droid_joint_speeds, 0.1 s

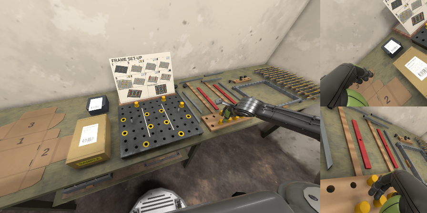R joints 60 86 -76 117 44 -66 80, 425 -455 897, 1 0 -100, 81 -59 0, 34, tips 15 22 124, 23 72 125, 6 71 125, -10 40 66, -21 39 60. L joints 74 108 -34 120 104 -86 20, 302 430 1179, 0 0 -100, -100 0 0, 96, tips 15 12 123, 21 -106 124, 4 -106 125, -13 -107 122, -28 -104 102. Torso joints 418. Base. Head -10 45. Camera 100 -14 1390, 70 -12 -71, -18 -98 0

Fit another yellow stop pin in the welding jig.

[0.00, -0.02, 0.00, -0.02, -0.01, -0.01, 0.01, 0.63, 0.000, 0.000, 0.000, 0.000, 0.000, 0.000, 0.000, 0.000, 0.000, 0.000, 0.000, 0.000, 0.000, 0.000, 0.000, 0.00, 0.00, 0.00, 0.00, 0.00, 0.00, 0.00, 0.00, 0.000, 0.000, 0.000, 0.000, 0.000, 0.000, 0.000, 0.000, 0.000, 0.000, 0.000, 0.000, 0.000, 0.000, 0.000, 0.000, 0.000, 0.000, 0.00, 0.00, 0.00]
